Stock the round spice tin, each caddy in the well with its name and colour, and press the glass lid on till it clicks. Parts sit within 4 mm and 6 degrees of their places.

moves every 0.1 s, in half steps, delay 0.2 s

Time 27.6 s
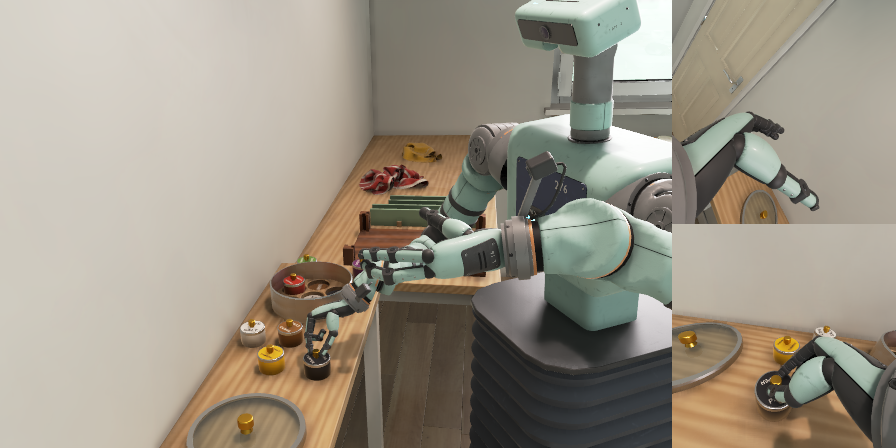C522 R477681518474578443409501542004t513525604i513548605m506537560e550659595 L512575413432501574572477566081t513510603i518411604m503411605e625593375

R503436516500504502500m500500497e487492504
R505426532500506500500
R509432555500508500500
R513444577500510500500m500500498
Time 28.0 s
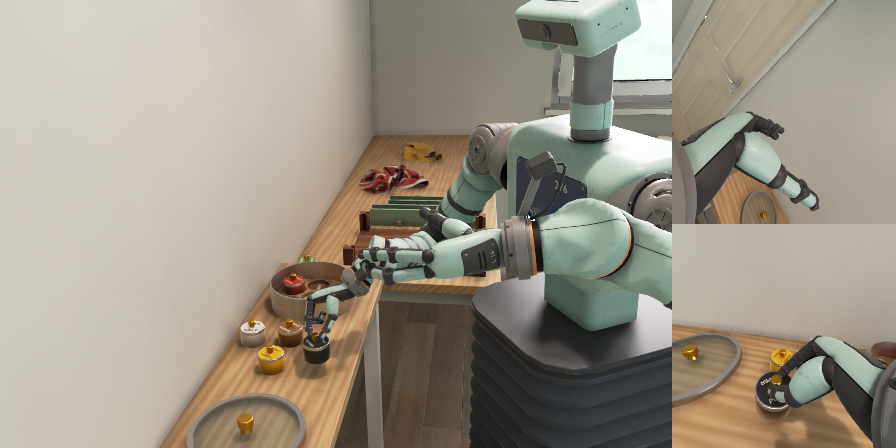C522 R478670520472578443410500544004t512526604i513548606m506537557e548658595 L512575413432501574572477566081t513510603i518411604m503411605e625593375

R515460591500510500500e530474560
R514472595500510500500e538466571
R514482597500510500500m500500498e548462571
R515490599500510500500e558458567
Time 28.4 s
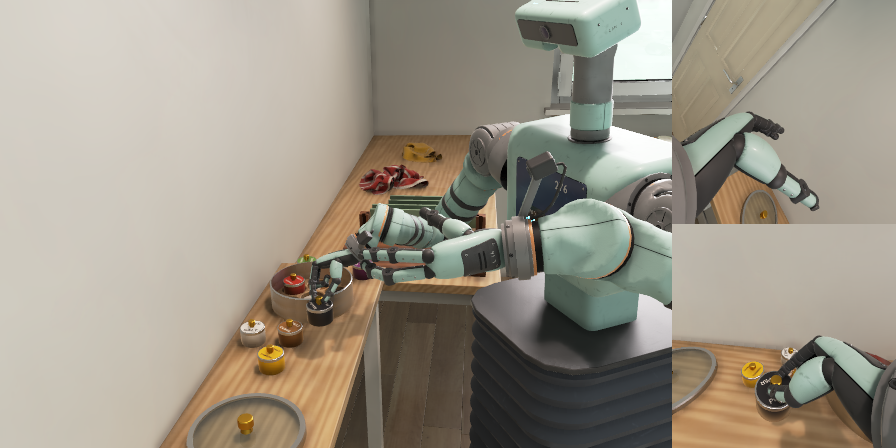C522 R480659537469578445413501550004t512526604i513548606m506537555e552655604 L512575413432501574572477566081t513510603i518411604m503411605e625593375

R515496599500510500500e565456562
R515496599500512502500e568454554
R517498599502512502500
R517500599502512500500
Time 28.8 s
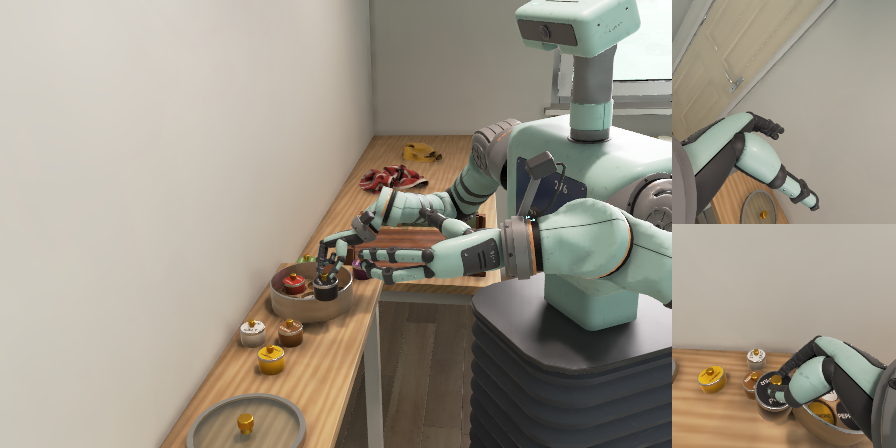C522 R483658559465578447417501556004t512526604i513548606m506537553e565645620 L512575413432501574572477566081t513510603i518411604m503411605e625593375

R514502595500510500500
R513506591500510500500
R512508583500510500500
R510510571500510500500
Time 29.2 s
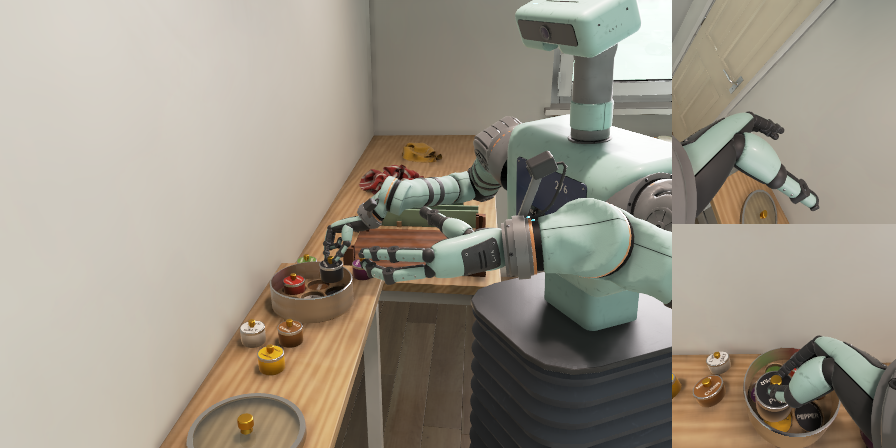C522 R485658581461578450422501562004t512526604i513548606m506537553e580635628 L512575413432501574572477566081t513510603i518411604m503411605e625593375

R509516551502510500500e531490501
R506518536502508502500
R503510518
R501500504500502500500
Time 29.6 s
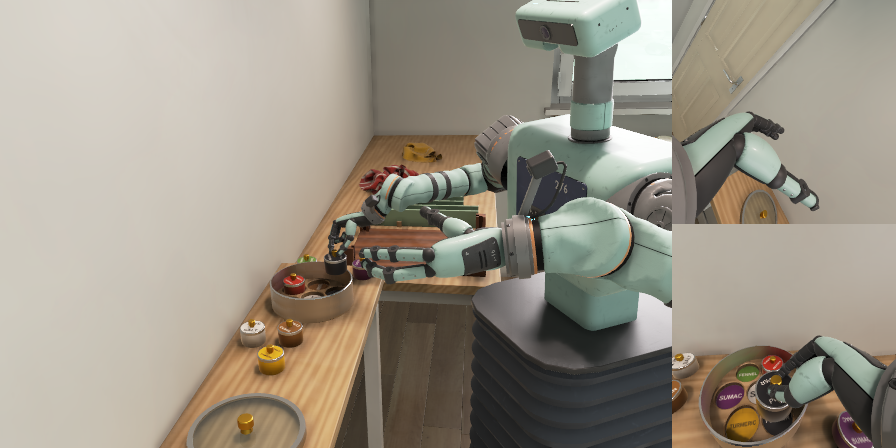C522 R487662595458578454426500568004t512526604i513548606m506537553e590630630 L512575413432501574572477566081t513510603i518411604m503411605e625593375

Rt502512496m500501499
hold
R502498500
hold
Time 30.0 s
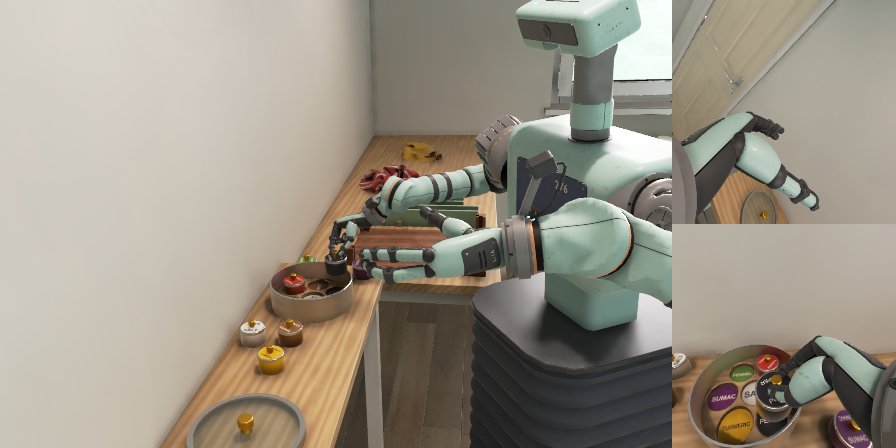C522 R487663596457578454427500569004t513526604i513548606m506538553e592630630 L512575413432501574572477566081t513510603i518411604m503411605e625593375

R500510500
R498532498
R498548498
R500552498
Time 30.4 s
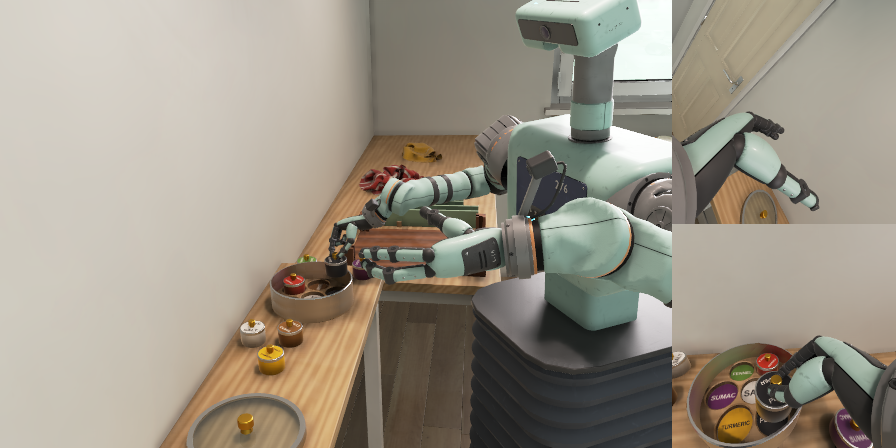C522 R487665596457578454427500569005t513526604i513548606m506538553e592631629 L512575413432501574572477566081t513510603i518411604m503411605e625593375

R500546500
R502534500
R502526500
R500516500
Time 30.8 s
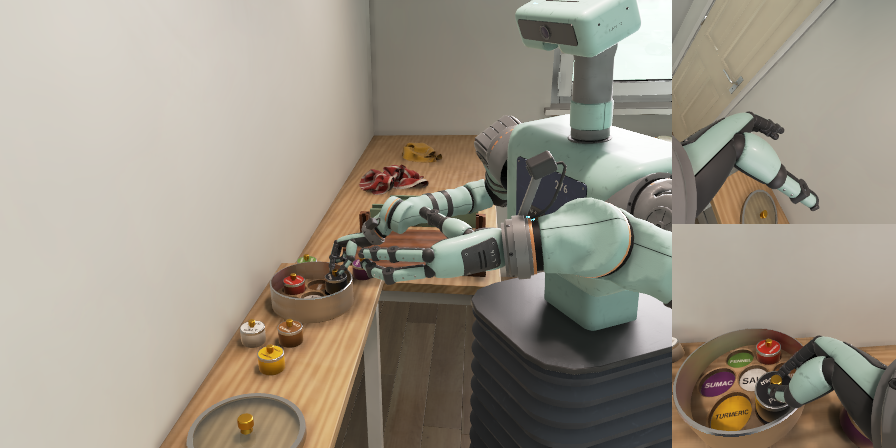C522 R487676596457578454427500569005t513526604i513548606m506538553e593638625 L512575413432501574572477566081t513510603i518411604m503411605e625593375

R502510500
hold
hold
hold
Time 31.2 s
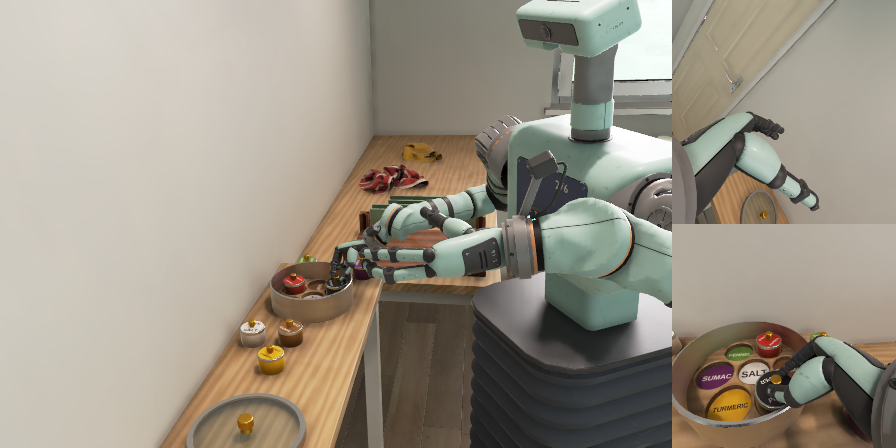C522 R487680596457578454427500569005t513526604i513548606m506538553e593640623 L512575413432501574572477566081t513510603i518411604m503411605e625593375

R500500500t501506499i501494498
R500498500t500501500i500500501
Rt500499500i500501500e497494505
Rt500498500i500501499
R500496502t500498500i500502499
R500492502t500497500
R500474502500502500500t500497500i499503500
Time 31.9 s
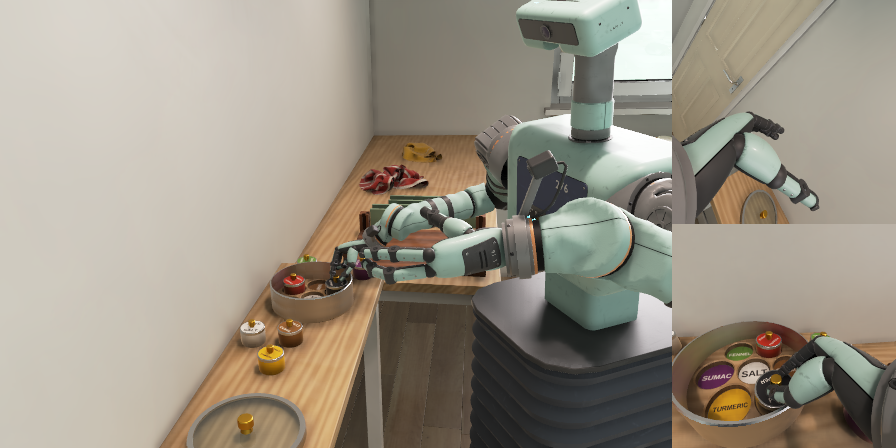C522 R487680596457578454427500569007t513524604i513550606m506538553e593639623 L512575413432501574572477566081t513510603i518411604m503411605e625593375

R497458507498504502500t500498500i499503500m500500501
R487460531497510505500t499500500i500504500m500499504
R473470555495518507500t500502500m500498506
R464482573495524509500m500499503
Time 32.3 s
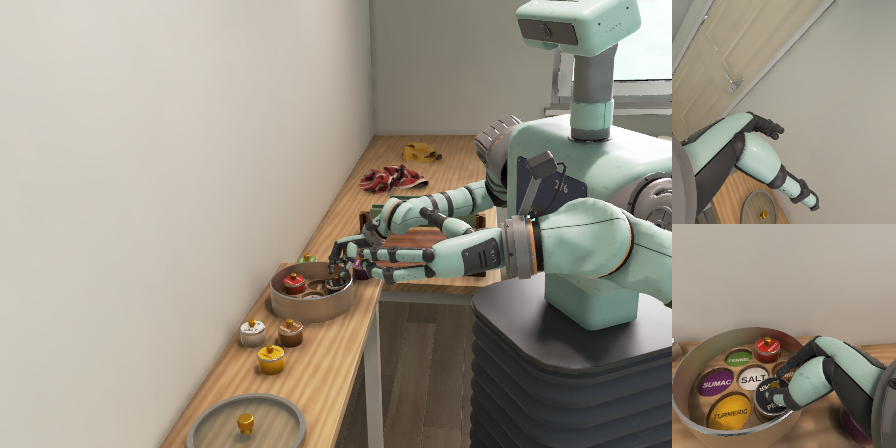C522 R487675596456577455428500570012t513521604i513553606m506538553e593638625 L512575413432501574572477566081t513510603i518411604m503411605e625593375

R459492582495526509500m500499504e481514495
R457498582494526511500t500501500e475516494
R459500580494528511500m499499503
R465502571493528509500m499500502
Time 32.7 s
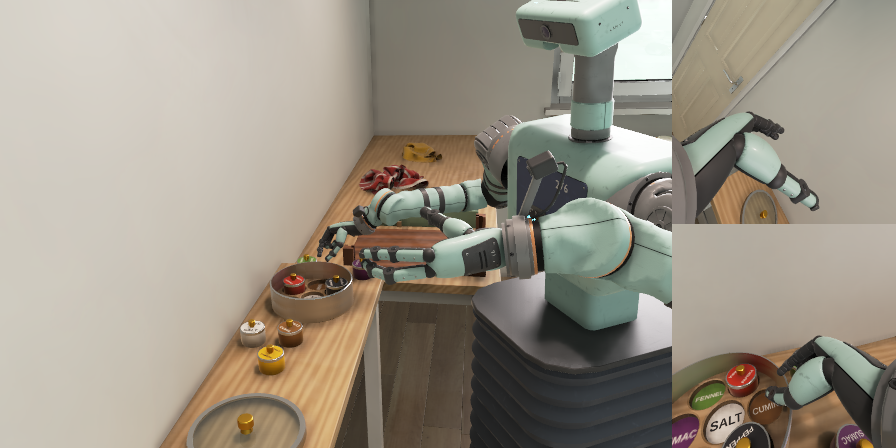C522 R479671611445573460441499580011t513523604i513556606m506536558e590639625 L512575413432501574572477566081t513510603i518411604m503411605e625593375

R471506560495526509500
R477514544495524509500m500501501
R485518531495522509500m500501501
R492510515499514506500
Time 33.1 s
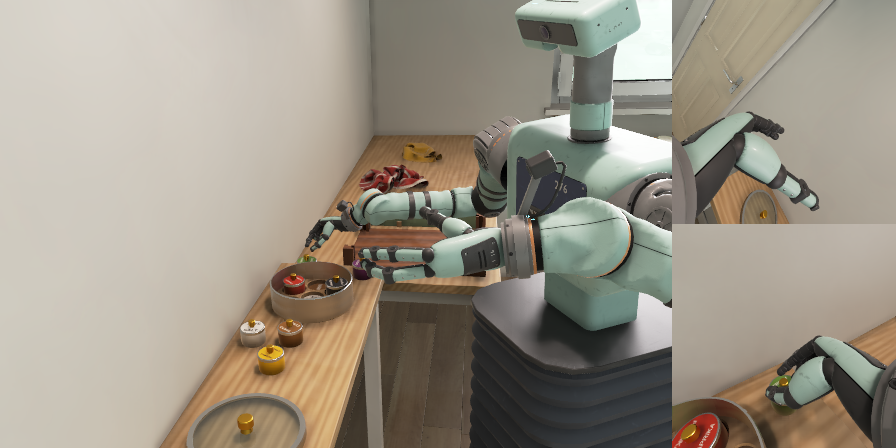C522 R470671627432566468458500591010t513523604i513556606m505536561e584644621 L512575413432501574572477566081t513510603i518411604m503411605e625593375

R499502504m500500501
hold
hold
R502508500t499497500i499502499
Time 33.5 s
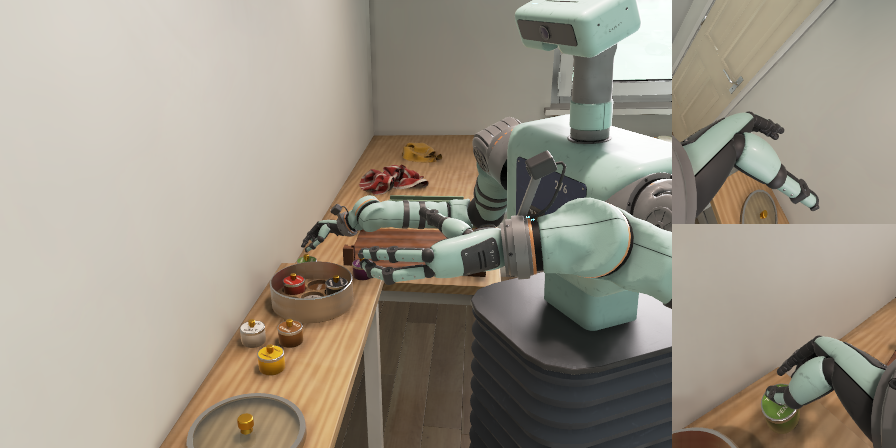C522 R468674632426563474467500594010t513523604i513556606m505537562e581650616 L512575413432501574572477566081t513510603i518411604m503411605e625593375

R502520498i499503499
R502524498i500503500
R502520500
R502512500
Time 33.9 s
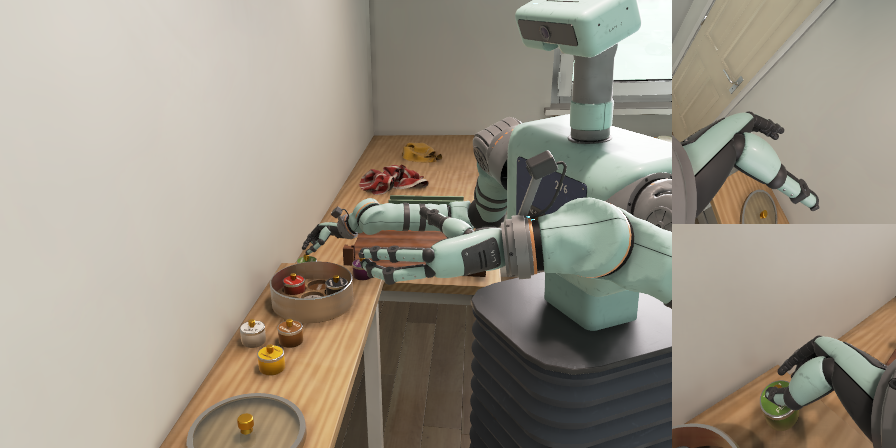C522 R468677632426563474467500594013t513521604i513557605m505536562e581651615 L512575413432501574572477566081t513510603i518411604m503411605e625593375

R502506500
hold
R500498502
hold
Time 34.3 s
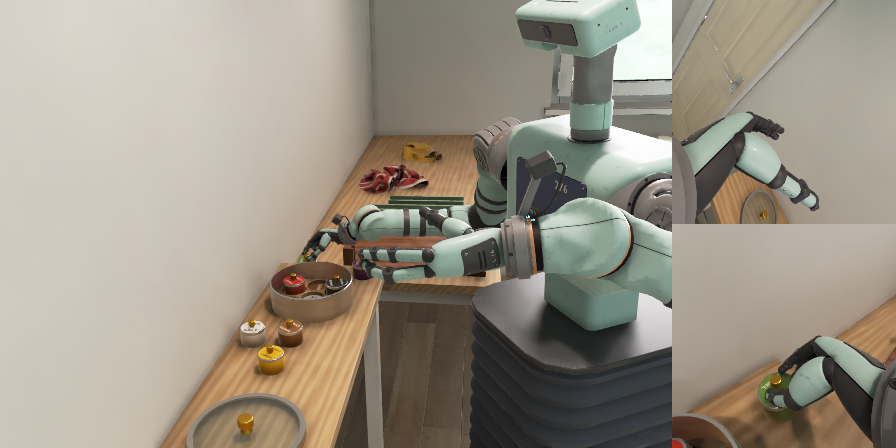C522 R468680631426563474467500594015t512521604i513559605m505536562e581652614 L512575413432501574572477566081t513510603i518411604m503411605e625593375

hold
R502500500t500502500i500497500
R502502500t500504500i500495500e499496504
Rt500504500i500495500
Rt500504500i500494500
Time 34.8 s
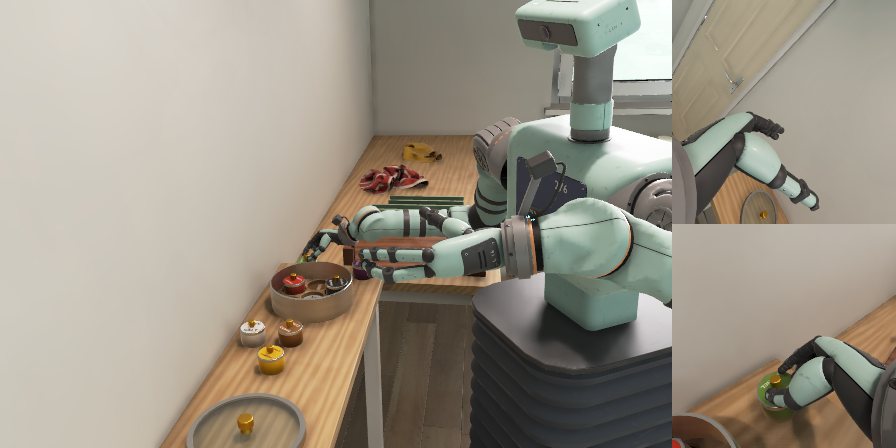C522 R468681631426563474467500594013t513521604i513558606m505536562e581652613 L512575413432501574572477566081t513510603i518411604m503411605e625593375

Rt500503500i500494500
Rt500503500i500494500
Rt500503500i501494500
Rt500502500i501496499
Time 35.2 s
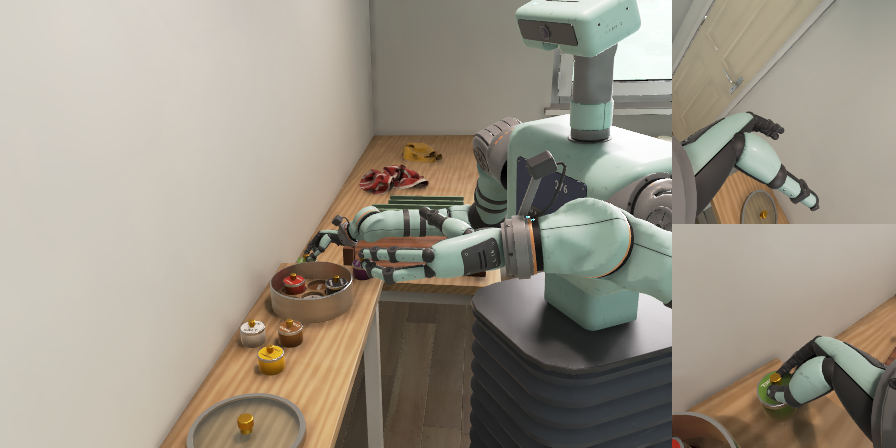C522 R468681632426563475467500594006t513525604i513551606m505536562e581652614 L512575413432501574572477566081t513510603i518411604m503411605e625593375

Rt500507498i501492497m500500498
R500494500t501512496i502488495m500500497
R500476500t501512496
R500452498t502513496i502488496m500500497
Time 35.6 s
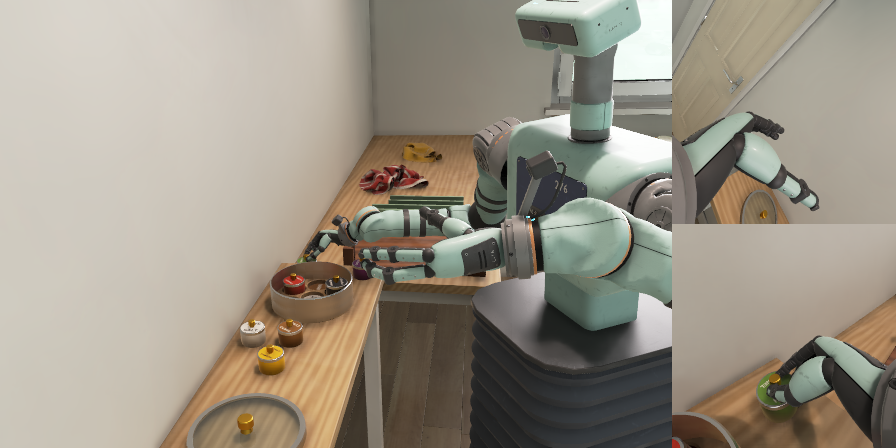C522 R468681632426563474467500594004t513526604i513549606m505536561e581652614 L512575413432501574572477566081t513510603i518411604m503411605e625593375

R500432490500496500500
R496420476500494500500m500500497
R490428451500492500500i502487495e487484516
R484440428500490500500e476496504
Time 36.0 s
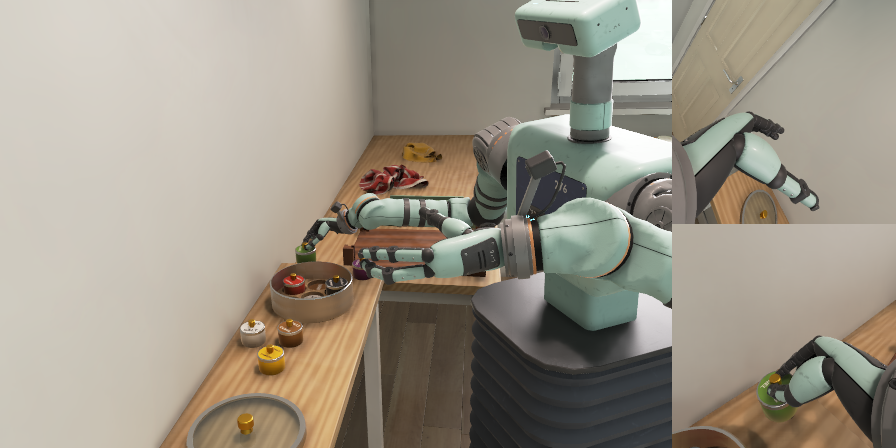C522 R468670630427563473466500594004t513526604i513548606m505537558e582649617 L512575413432501574572477566081t513510603i518411604m503411605e625593375

R481460412500490500500m500500498e469514487
R480480404498490500500e465524475
R480492402498490500500e464526469
R480496406500490500500m500500498e464526467
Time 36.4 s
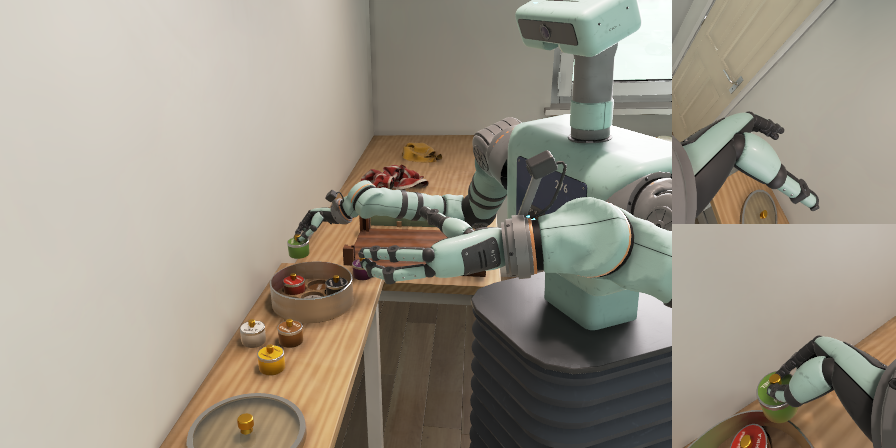C522 R464660613429563469459500591004t513526604i513548606m505537556e577649617 L512575413432501574572477566081t513510603i518411604m503411605e625593375

R482500418500492500500e466524469
R486506429500492500500e473520472
R489510445500490502500m500501499e485512480
R492512463498492502500e492506487
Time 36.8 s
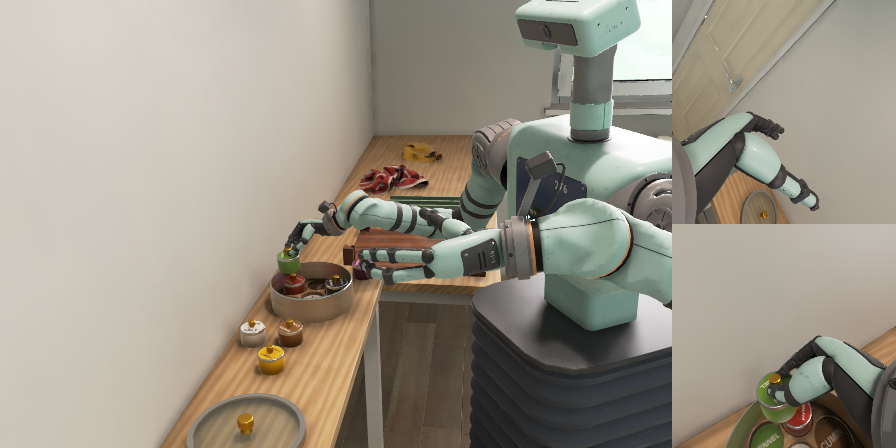C522 R459660593431563464454500589004t513526604i513548606m505537554e569654610 L512575413432501574572477566081t513510603i518411604m503411605e625593375

R499508482498496500500
hold
R502498502
hold
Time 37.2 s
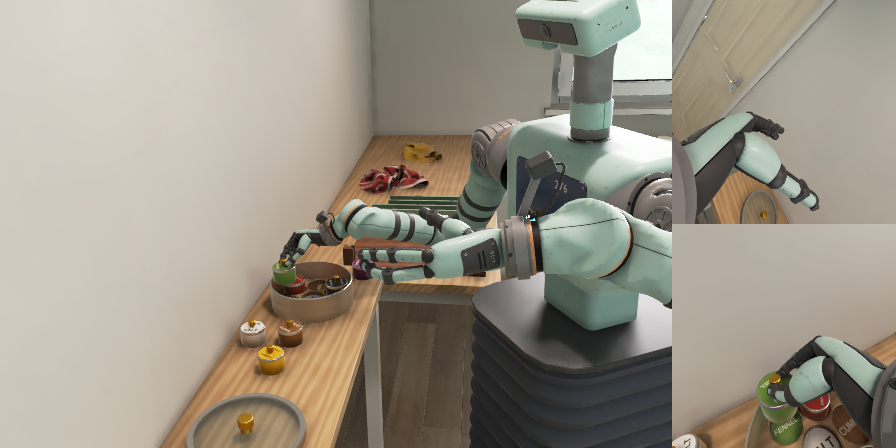C522 R458663586433563461450500587004t513526604i513548606m505538553e566657607 L512575413432501574572477566081t513510603i518411604m503411605e625593375

R502500502
R503520504
R505542503
R504552501
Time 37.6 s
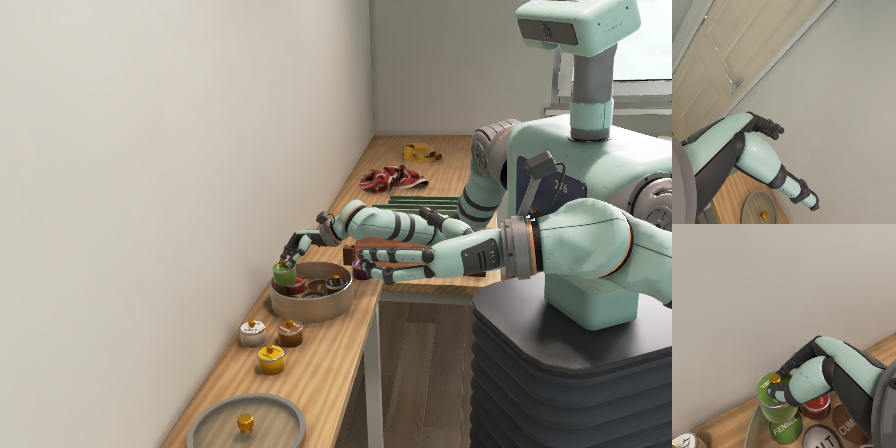C522 R458664586433563461450500586004t513526604i513548606m505538553e566657607 L512575413432501574572477566081t513510603i518411604m503411605e625593375

R502550502
R502542502e506504497
R502530502
R502520502
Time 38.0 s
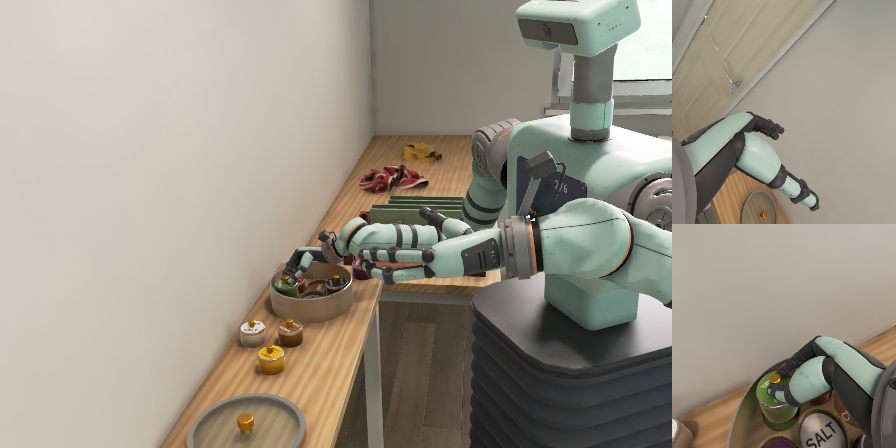C522 R458675586433563461450500586004t513526604i513548606m505538553e570659604 L512575413432501574572477566081t513510603i518411604m503411605e625593375

R502512500
R502506500
hold
hold
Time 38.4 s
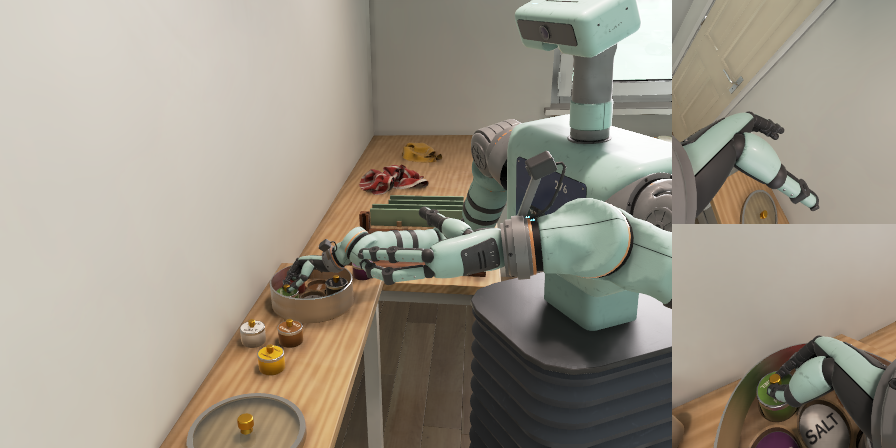C522 R458680586433563461450500587004t513526604i513548606m505538553e570659604 L512575413432501574572477566081t513510603i518411604m503411605e625593375

R500496502t501507498i501494498
Rt499500500i500499500
Rt500499500i500501500
R502494502t500499500i500501500
Rt501498500i500502500
R502492500t501497500i500503500
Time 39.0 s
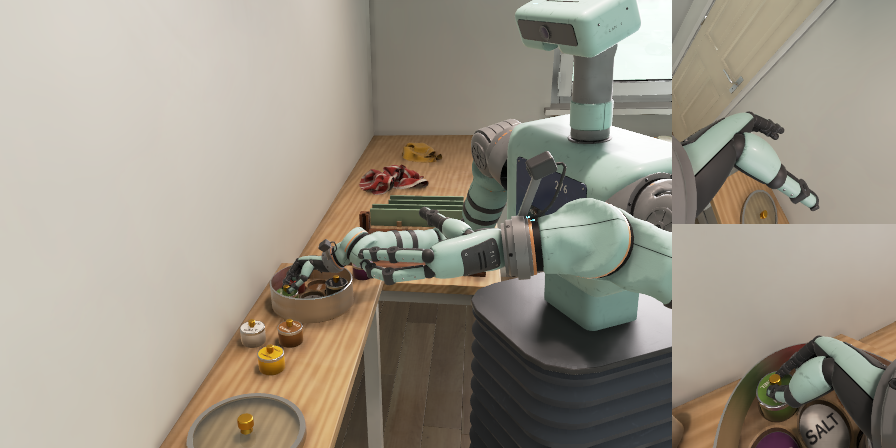C522 R458680586433563461450500587006t512525605i513549606m505538553e570659604 L512575413432501574572477566081t513510603i518411604m503411605e625593375

R502476500t500494500i499509500m500499503
R501460496502498498500t500496500m500498504
R503458471505492493500t500499500m500499506
R505464444510488488500i500501499e471496499
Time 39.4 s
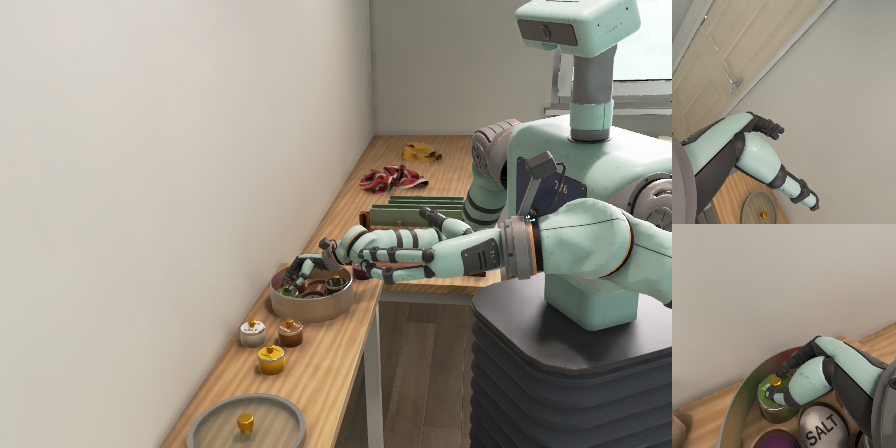C522 R458678586433563461450500587012t513521605i513554606m505537554e570659604 L512575413432501574572477566081t513510603i518411604m503411605e625593375

R506474424512484486500e463502488
R508484414512482486500m500500502e461508474
R509492411513482484500m500500502e460512466
R508496415513482484500m500500502e457510463
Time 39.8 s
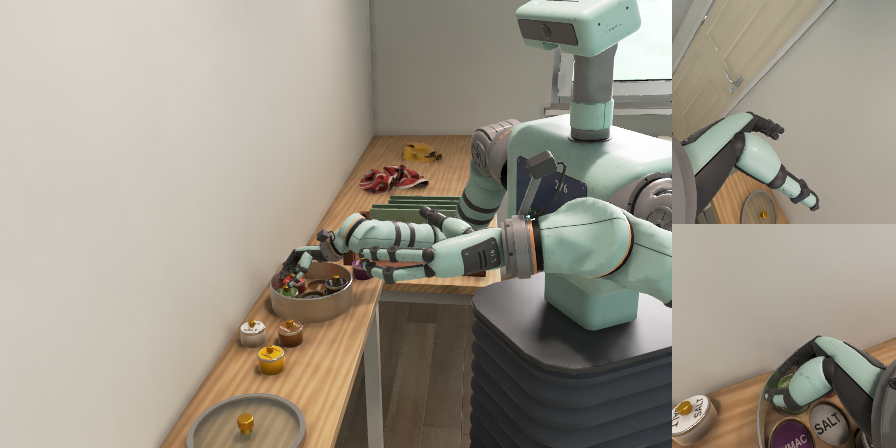C522 R459671575441570460443499582015t513520605i513558605m505536559e564659603 L512575413432501574572477566081t513510603i518411604m503411605e625593375

R508500426511482484500e460508464
R506500436511482484500m500501501e464504467
R504506451510484486500e469500475
R503512467510486488500
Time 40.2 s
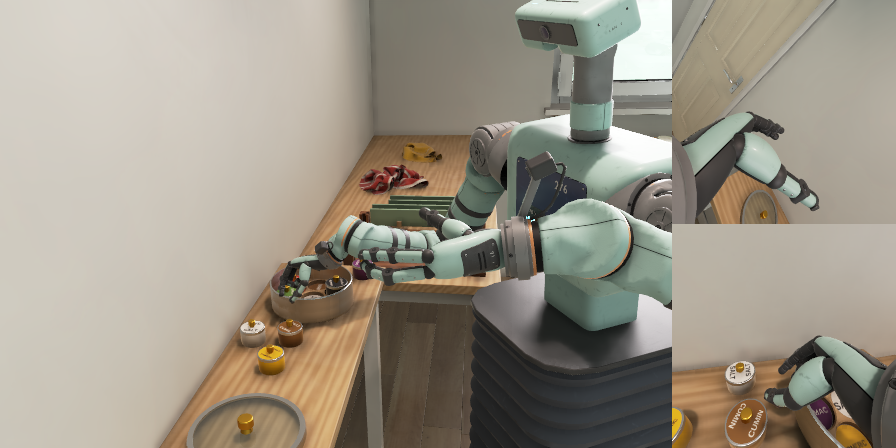C522 R461671556456581461432499574015t513520605i513558605m505536561e556661595 L512575413432501574572477566081t513510603i518411604m503411605e625593375

R503508483m500500501
hold
hold
hold
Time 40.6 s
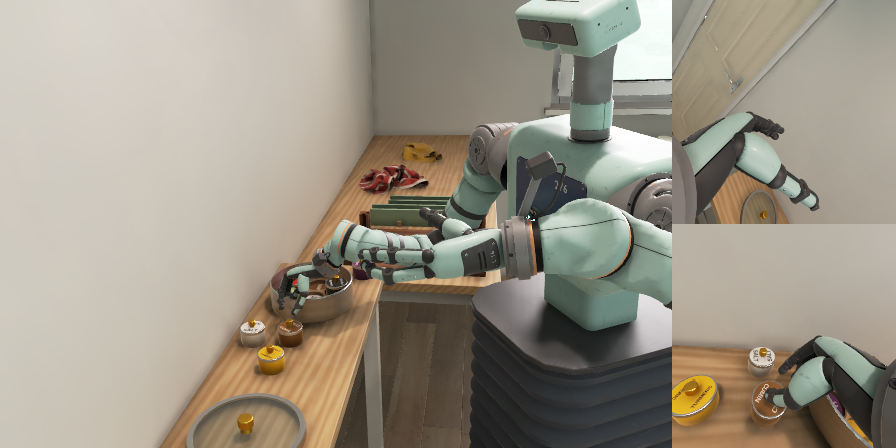C522 R462673548466587463425500567015t513520605i513558605m505537562e551661591 L512575413432501574572477566081t513510603i518411604m503411605e625593375

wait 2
R501498504500500498500
hold
R500498502
hold
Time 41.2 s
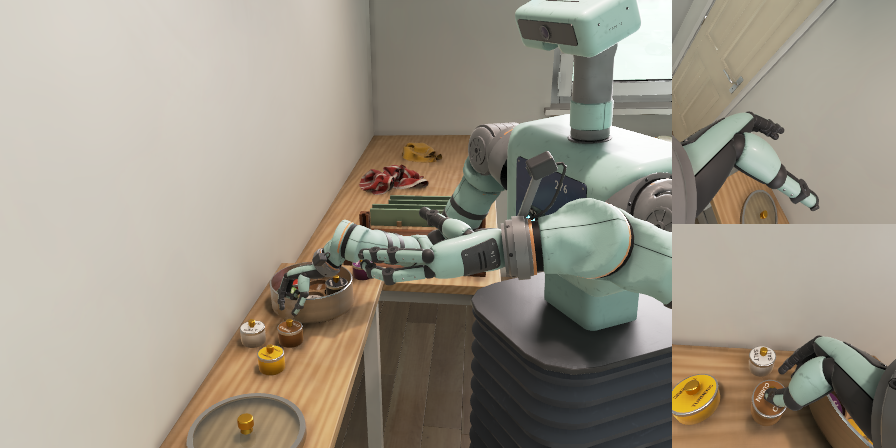C522 R462673548467587463425500567015t513520605i513558605m505537562e551661591 L512575413432501574572477566081t513510603i518411604m503411605e625593375

hold
R502512502
R502524500
R502526502
